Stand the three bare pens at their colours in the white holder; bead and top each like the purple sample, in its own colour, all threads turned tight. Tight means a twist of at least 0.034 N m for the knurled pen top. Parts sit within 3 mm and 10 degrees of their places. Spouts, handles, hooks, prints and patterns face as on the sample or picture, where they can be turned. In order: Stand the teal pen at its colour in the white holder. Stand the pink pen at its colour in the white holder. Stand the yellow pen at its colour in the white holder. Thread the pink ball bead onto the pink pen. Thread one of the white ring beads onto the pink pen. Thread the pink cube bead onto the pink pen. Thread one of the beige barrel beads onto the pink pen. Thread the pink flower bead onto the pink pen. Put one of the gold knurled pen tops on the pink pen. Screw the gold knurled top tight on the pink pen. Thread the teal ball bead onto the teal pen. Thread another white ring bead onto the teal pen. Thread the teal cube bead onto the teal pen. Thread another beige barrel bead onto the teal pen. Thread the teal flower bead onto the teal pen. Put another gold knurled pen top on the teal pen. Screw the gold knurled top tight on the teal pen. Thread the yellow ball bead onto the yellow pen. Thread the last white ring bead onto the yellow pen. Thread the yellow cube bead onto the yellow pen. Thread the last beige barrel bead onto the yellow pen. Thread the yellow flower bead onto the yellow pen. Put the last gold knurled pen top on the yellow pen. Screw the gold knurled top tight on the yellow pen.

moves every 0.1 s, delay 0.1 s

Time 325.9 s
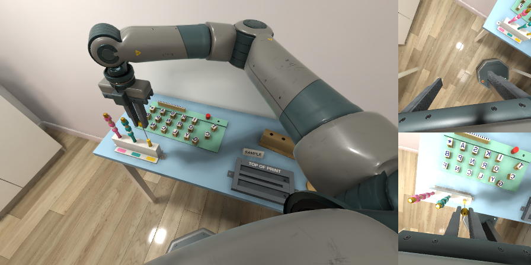C553 R449612341500600500598500479020e532552360 L361568277500600500593500535128e337536203

R501515499
R501524499
R501527499
R502529499
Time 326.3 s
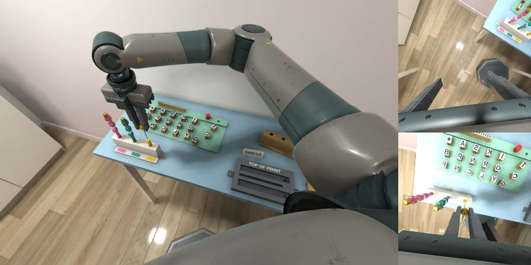C553 R449618341500600500598500479020e532556360 L361568277500600500593500535128e337536203

R502530500
R502530500
R501529500
R501525499
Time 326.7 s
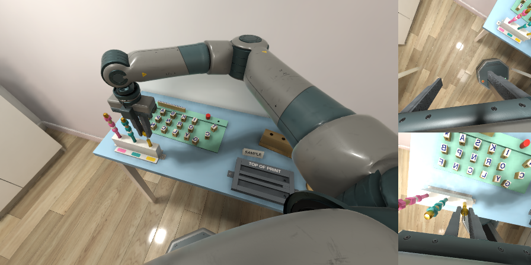C553 R449628341500600500598500479020e532562360 L361568277500600500593500535128e337536203

R501518499
R502511499
hold
hold
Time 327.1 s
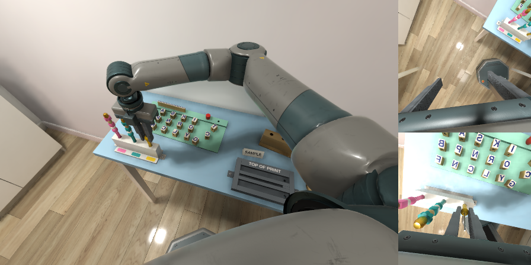C553 R449633341500600500598500479020e533565359 L361568277500600500593500535128e337536203

hold
R501500499500500500511
hold
hold
hold
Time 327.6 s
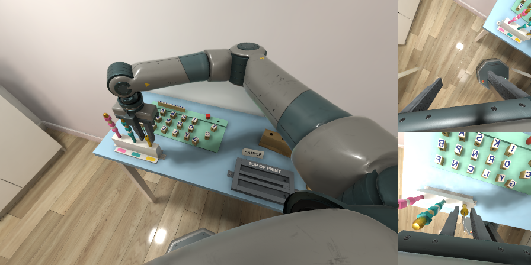C553 R449633341500600500598500479031e533565359 L361568277500600500593500535128e337536203

R501497499
R501488499
R501476499
R502457500
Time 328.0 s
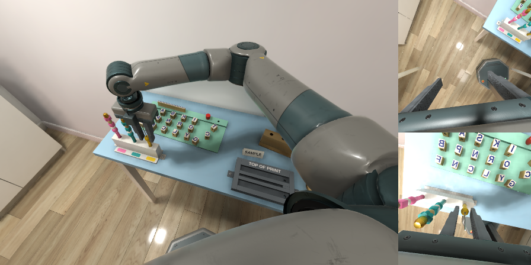C553 R449631341500600500598500479031e532564360 L361568277500600500593500535128e337536203

R503441500
R511430501
R523428503500501500500
R546444506500502500500
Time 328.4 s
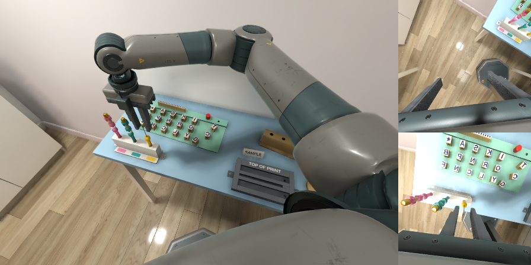C553 R452610342500600500598500479031e535552361 L361568277500600500593500535128e337536203

R566464508500504500500
R582483504500506500500
R589493499499508500500e583496500
R591498493499510499500
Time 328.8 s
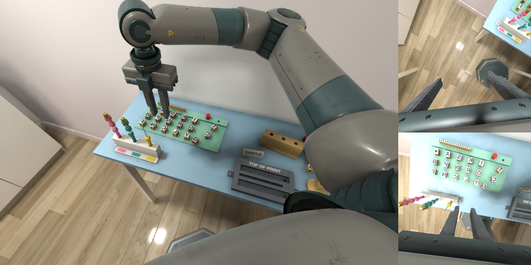C553 R475601344499600500596501473031e557547363 L361568277500600500594500535128e337536203

R591500491499511499500
R590500489500511499500
R590500490500511499500
R591500490499512499500
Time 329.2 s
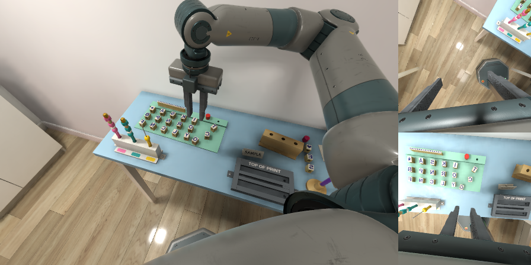C553 R500601342499600501593501463031e579547360 L360568277500600500593500535128e337536203

R591501490499512499500e592502459
R592501490499512499500e593500449
R591501489499512499500
R591500490499512499500
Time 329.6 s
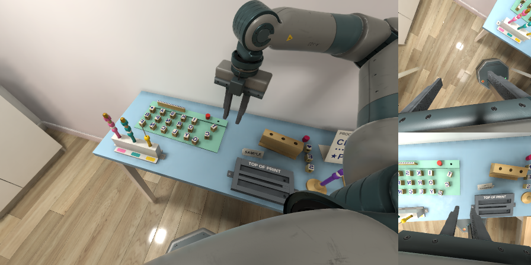C553 R533601339499600500586501449031e617547343 L360568277500600500593500535128e336536203

R590500490500512499500
R590500490500512499500
R590500490500512499500
R590500490500512499500
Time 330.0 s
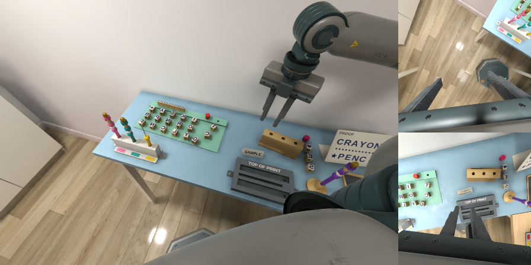C553 R562601336499600500579501438031e643548315 L360568277500600500593500535128e336536203

R590499490500511499497
R590499490500511499500
R589499490500512499500
R589499490500512499500e520499414
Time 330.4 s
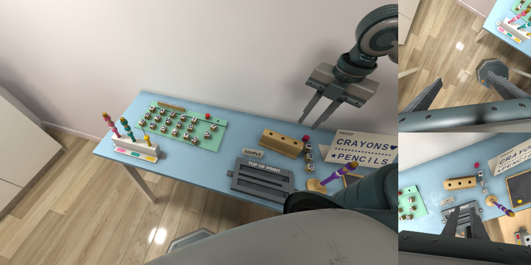C553 R591601334499600500570500428028e658548283 L360568277500600500593500535128e336536204

R589499490500512499500e512501423
R589500490500512499500e507503431
R589500490500512499500e503503440
R589500491500511499500e500500450
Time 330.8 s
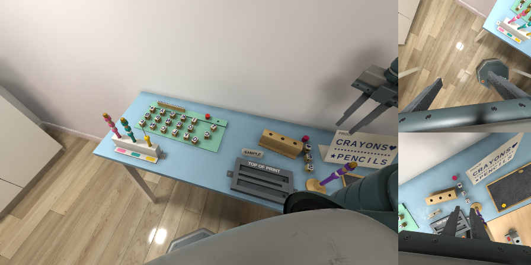C553 R620602331499600500559500420028e661549258 L360568277500600500593500535128e336536204

R589500489500511499500e498492457
R587501483500511499500e496485458
R584501475501512499500e495487459
R581505465501512498500e493493456
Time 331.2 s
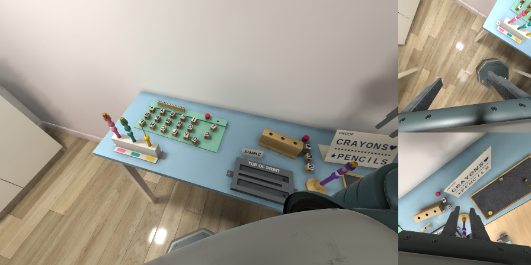C553 R649601326499600499549500413028e660545243 L360568277500600500594500535128e336536204

R577510458501512498500e492499457 Le500497499
R574518453500512498500e491502458
R570522452500512499500e492506465
R568530451500512499500e492509469
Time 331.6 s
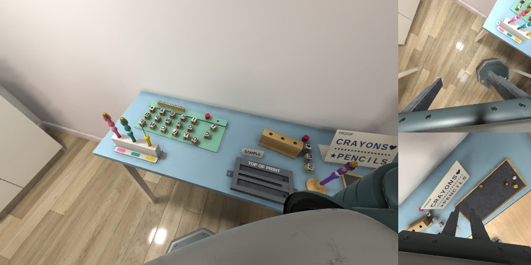C553 R673606312499600500536500407028e658546230 L360568277500600500594500535128e336536204

R565536451500511499500e493513474
R562543451500511499500e494515479
R559546452500511499500e495518484 Le500502502
R558549453500512499500e497521491
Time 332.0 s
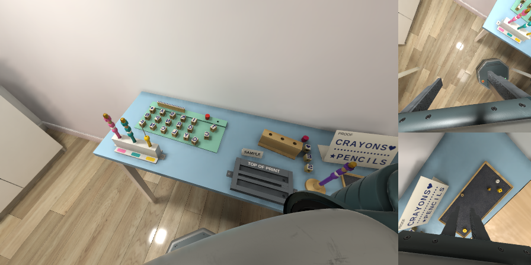C553 R694620297499600500524500403028e655551222 L360568277500600500593500535128e336536204

R557550454500511499500e498523496
R556551454500510499500e500524502
R555551455500508499500e501527508
R550551459
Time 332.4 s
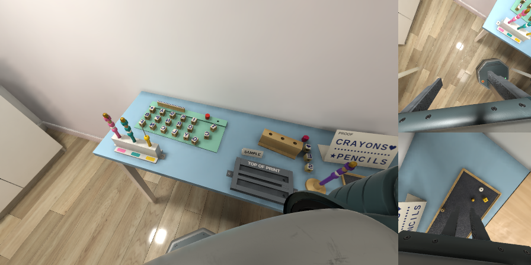C553 R713636281499600500512501401028e655559221 L360568277500600500593500535128e336536204

R541549466499503498500
R527542478499502498500
R515533490
R506520498
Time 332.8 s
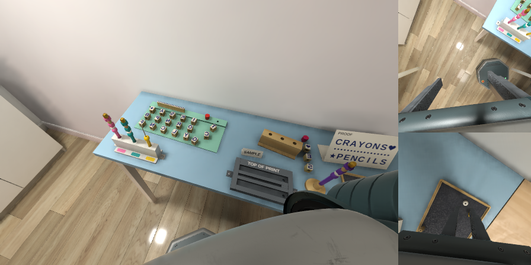C553 R723651272499600500509500400028e655567226 L360568277500600500593500535128e335536204

R502509500
hold
hold
hold
hold
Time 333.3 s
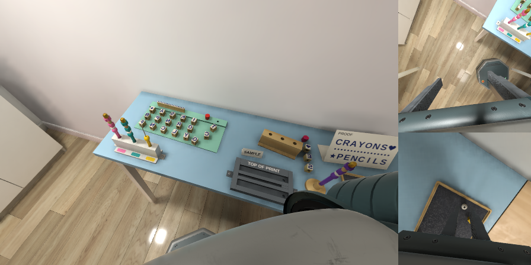C553 R724654272500600500509500400028e655568226 L360568277500600500593500535128e336536204

hold
R498499500
hold
hold
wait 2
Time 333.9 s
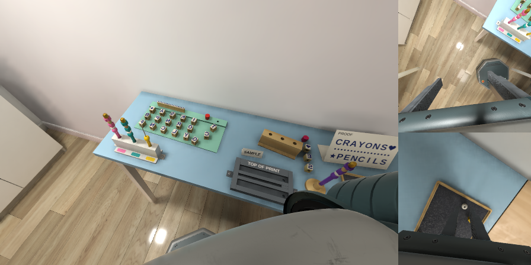C553 R724654272500600500509500400028e655568226 L360568277500600500593500535128e336536204

R500505500
R500511500
R500516500
R500517500
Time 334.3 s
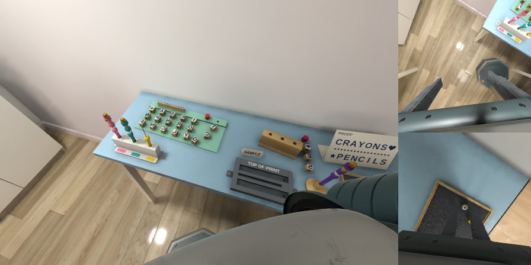C553 R724656272500600500509500400028e655568227 L360568277500600500594500535128e336536204

R500515499
R500511500
hold
R499503500
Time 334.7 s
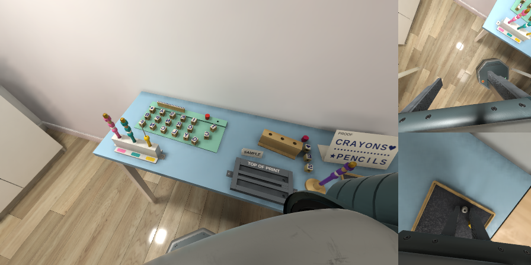C553 R724661272500600500509500400028e655571228 L360568277500600500593500535128e336536204

Re499505499
hold
R500499499
hold
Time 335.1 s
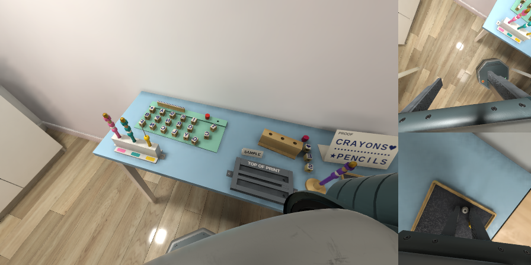C553 R724661272500600500509500400028e655572228 L360568277500600500593500535128e336536204

R500499499500500500486
hold
hold
hold
